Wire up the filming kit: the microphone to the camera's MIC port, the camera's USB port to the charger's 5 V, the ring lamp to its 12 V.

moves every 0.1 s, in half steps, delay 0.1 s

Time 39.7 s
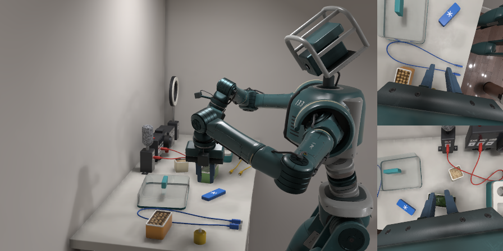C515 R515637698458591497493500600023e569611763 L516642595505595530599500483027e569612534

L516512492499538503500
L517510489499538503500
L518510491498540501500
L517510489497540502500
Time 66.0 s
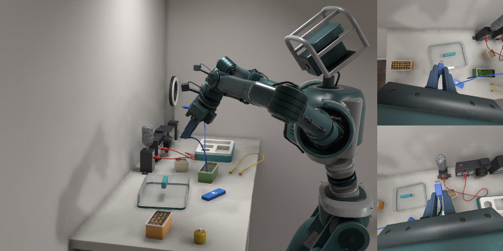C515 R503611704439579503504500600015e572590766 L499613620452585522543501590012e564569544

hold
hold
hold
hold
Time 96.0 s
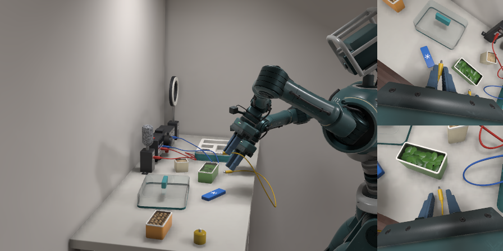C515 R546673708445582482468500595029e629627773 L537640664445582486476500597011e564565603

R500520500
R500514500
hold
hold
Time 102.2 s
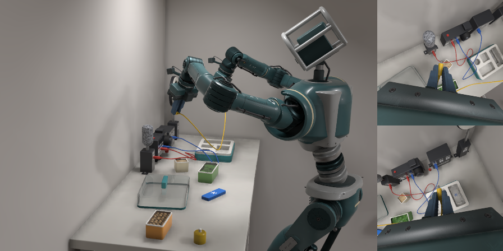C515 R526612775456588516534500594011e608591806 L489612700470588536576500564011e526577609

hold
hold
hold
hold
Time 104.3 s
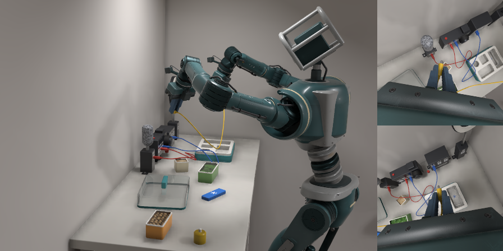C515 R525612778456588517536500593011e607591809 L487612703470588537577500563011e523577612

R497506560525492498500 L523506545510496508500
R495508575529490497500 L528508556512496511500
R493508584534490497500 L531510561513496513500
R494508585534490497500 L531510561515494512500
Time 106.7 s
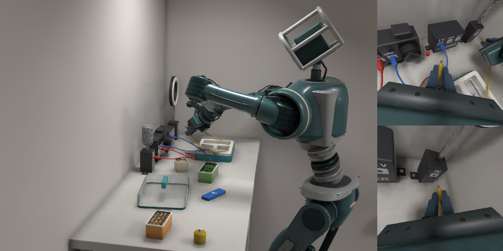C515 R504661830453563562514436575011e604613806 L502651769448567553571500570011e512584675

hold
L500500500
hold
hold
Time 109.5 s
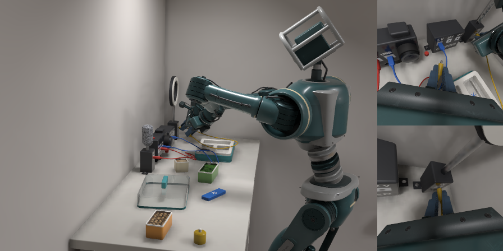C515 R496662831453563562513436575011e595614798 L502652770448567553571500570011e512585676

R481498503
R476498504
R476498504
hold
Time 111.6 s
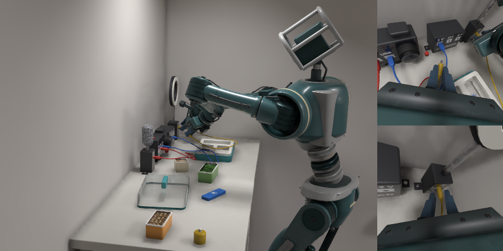C515 R496660829452562562514435575023e596613799 L502652770448567553571500570011e512585676

R510420453491500501500
R499410455488500501500
R493402457488500501500
R492404455488500501500 L501500502
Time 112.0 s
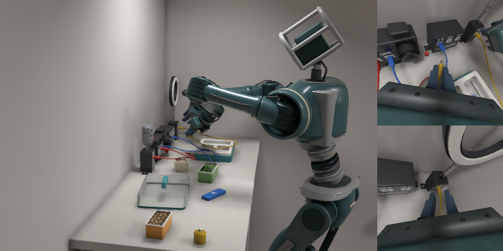C515 R498645821452565559515440579023e599606803 L502652770448567553571500570011e512585676

R493404457488500503500 L499500510502496496500
R493404457488500503500 L500502522509490492500
R493404457487500502500 L500504536514482486500
R493404457488500501500 L499506546517478482500
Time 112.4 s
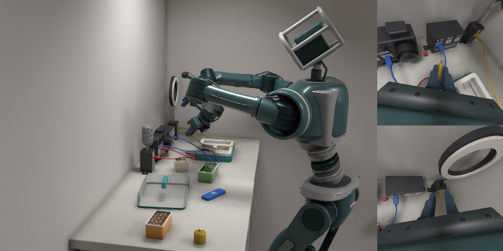C515 R496625812451569553516447583023e596596800 L502652772448567553569496572011e512586677

R494402458488500501500 L500508550517476479500
R494408458489500502500 L500508550517476479500
R494424466489500502500 L500506550518476481500e514522536
R495446474 L500504550520478480500
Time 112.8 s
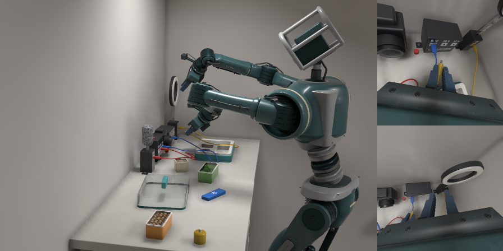C515 R495605803450573547516455588023e593585794 L502654782449568552554478581011e514592685

R497470488496500501500 L500506550520476480500
L500506550518476481500
L500508550517476479500
R501500502 L499508549517478479500
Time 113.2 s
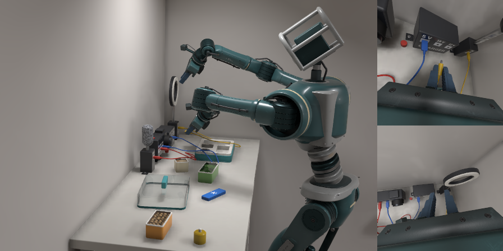C515 R494597799450575544516458589023e591582790 L502655793450568553535460585011e517598693

L491512544517480482500
R500500500 L484518537513484487500
L478522524507490493500
L477522513
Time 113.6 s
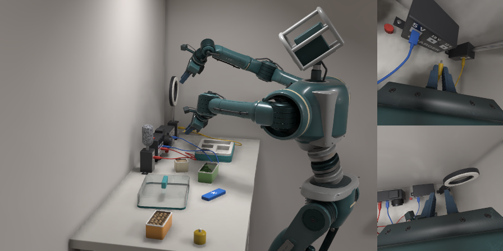C515 R494597799450574544516458589023e591582791 L500657802451569554517447583011e522604700

L483514504
L493506500
hold
hold
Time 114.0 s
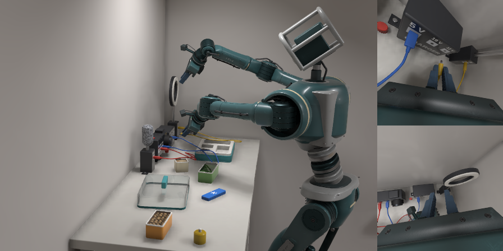C515 R494597799450574544516458589023e591582791 L496660804451569554515446583011e523606702

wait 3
L491498504
L480496506
L477496508
L480496506
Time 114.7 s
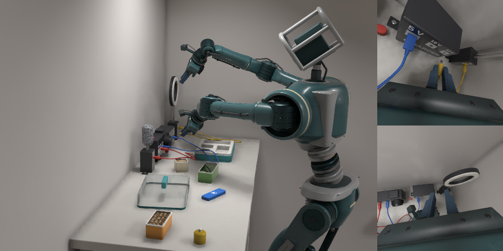C515 R494597799450574544516458589023e591582791 L494660805451569554515446583011e524607702

L488498503
hold
hold
hold
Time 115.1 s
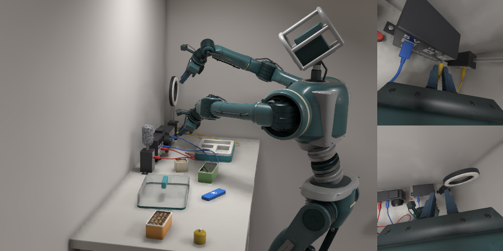C515 R494597799450574544516458589023e591582791 L492660805451569554515446583011e525607703

hold
L497500502
L495502503
L492502503
L489500502
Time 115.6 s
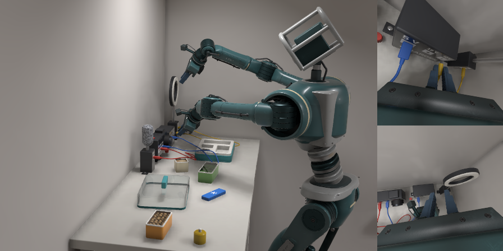C515 R494597799450574544516458589023e591582791 L491660806451569554515446583011e525607703

L485500503
L485500503
hold
hold
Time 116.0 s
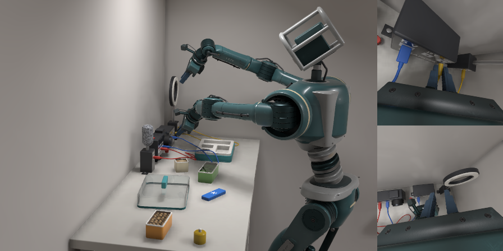C515 R495597799450574544516458589023e591582791 L490660806451569554515446583011e526608704

L493500500
L497500499
hold
L499500498
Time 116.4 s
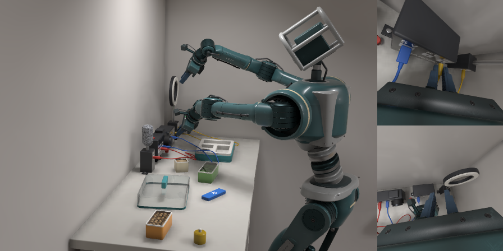C515 R494597799450574544516458589023e591582791 L490660806451569554515446583011e525608704

L497498499
L496498501
L491500501
L488500501
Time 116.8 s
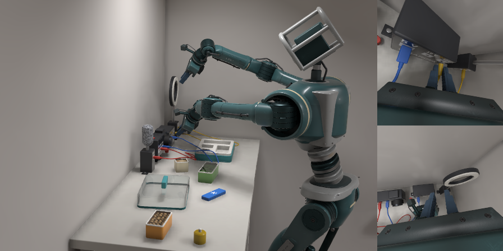C515 R494597799450574544516458589023e591582791 L490660806451569554515446583011e525608704

L488500501
hold
hold
hold
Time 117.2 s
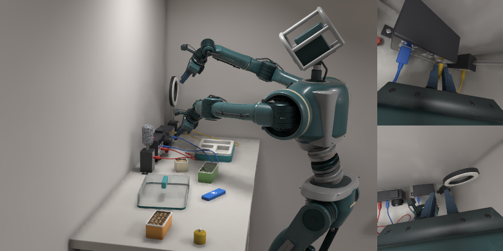C515 R494597799450574544516458589023e591582791 L489660806452569554515446583011e525608704

L485498503
L479498504
L474498505
L472500504
hold
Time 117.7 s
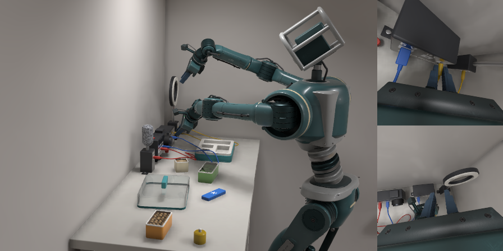C515 R495597799450574544516458589023e591582791 L488660806452570554515446583011e526608704

L483498504
L491498501
L498498501
L500498500
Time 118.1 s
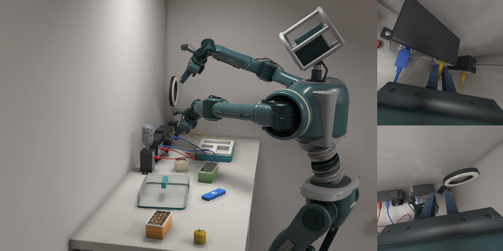C515 R494597799450574544516458589023e591582791 L488660806452569554515446583011e526608704

hold
hold
L500498500
L503498501
Le501490502
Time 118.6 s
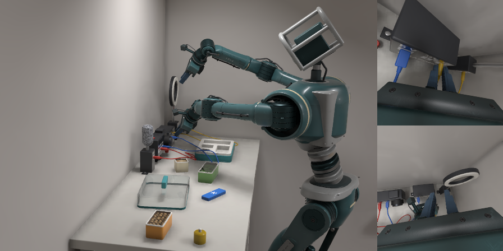C515 R494597800450574544516458589023e591582791 L488660806451569554515446583011e526608704

hold
hold
hold
R506498498 L502498499500500500511
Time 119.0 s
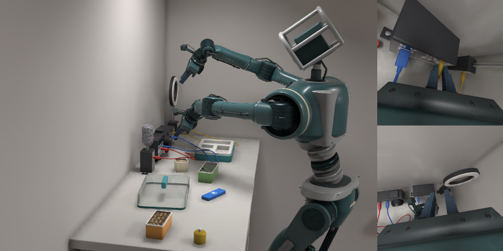C515 R494597799450574544516458589023e591581791 L488660806451569554515446583011e526607704

R513496498
R519496497 L500500500
R524496496
R527498494 L501498497
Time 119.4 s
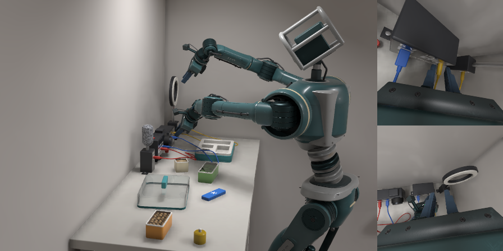C515 R497597799450574544516458589023e593581793 L488659806451569554515446583022e526607704

R530496495 L506490491
R528496496 L519472475
R527496494 L533460459500500500518
R527496494 L543456445
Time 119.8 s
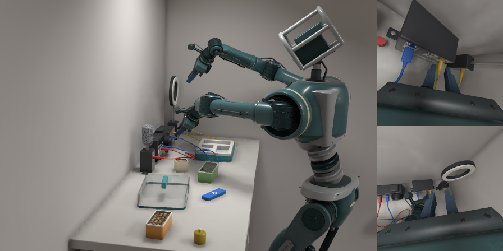C515 R503596798450574544517458589023e597582797 L491656803451569554515446583022e523605702

R527496494 L551462435
R527496497 L554466430500500500500
R527496497 L555470427
R521496496 L555470427e478466445
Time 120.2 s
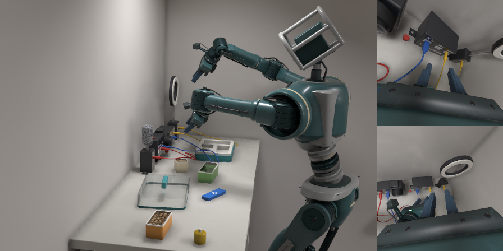C515 R509595797450574544516458589023e600582801 L502648790451568554515445582040e515597689

R517498496 L552472430
L543478442
L532484457
L516492477
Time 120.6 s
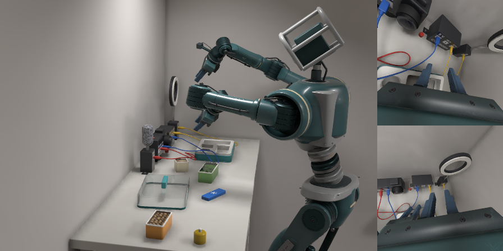C515 R512595796450574544517458589023e602582803 L512643777451568554515445582040e512592679

hold
L500500500500500500500
L500500500
hold
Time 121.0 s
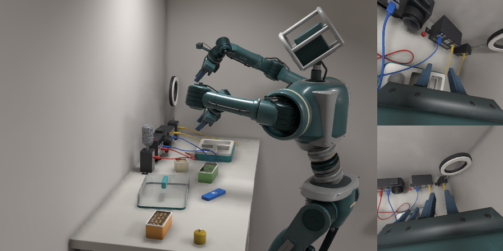C515 R511595796450574544516458589023e602582802 L513643775451568554515445582040e511591677

hold
hold
hold
hold
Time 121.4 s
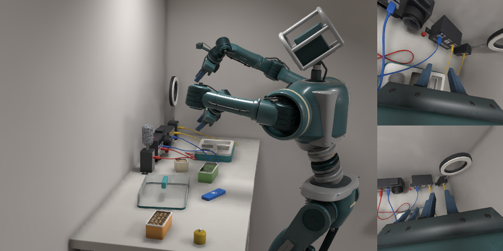C515 R511595796450574544516458589023e602582802 L513643775451568554515445582040e511591677

hold
hold
hold
hold
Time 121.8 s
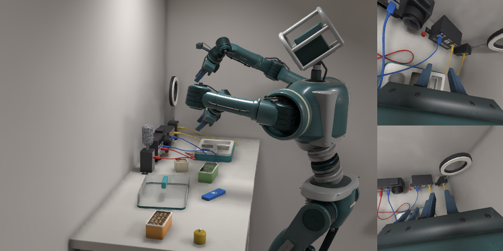C515 R511595796450574544516458589023e602582802 L513643775451568554515445582040e511591677

done
